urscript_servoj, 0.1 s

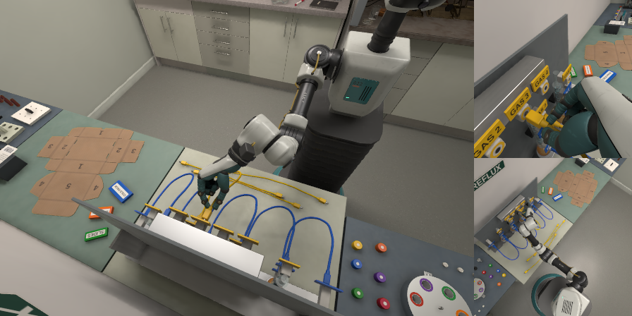R joints 65 2 78 -27 -91 78, 690 -324 1160, 65 14 -75, 21 -98 0, 0, tips 15 37 123, 16 56 125, 6 43 74, -10 40 65, -21 39 59. Torso joints 313. Base. Camera 859 -164 1679, -52 -24 -82, -37 93 -4
servoj([1.1267, 0.0318, 1.3643, -0.4665, -1.5948, 1.3663])
rq_move(255)
set_thumb([0.015, 0.037, 0.123])
set_index([0.016, 0.056, 0.125])
set_middle([0.006, 0.043, 0.074])
set_ring([-0.010, 0.040, 0.065])
set_little([-0.021, 0.039, 0.059])
set_torso([0.313])
set_base([0.000, 0.000, 0.0000])

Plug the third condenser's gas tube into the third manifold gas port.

servoj([1.1301, 0.0308, 1.3594, -0.4680, -1.5942, 1.3677])
set_thumb([0.017, 0.054, 0.117])
set_index([0.019, 0.040, 0.118])
set_middle([0.006, 0.043, 0.072])
set_ring([-0.010, 0.040, 0.063])
set_base([0.000, 0.000, 0.0007])
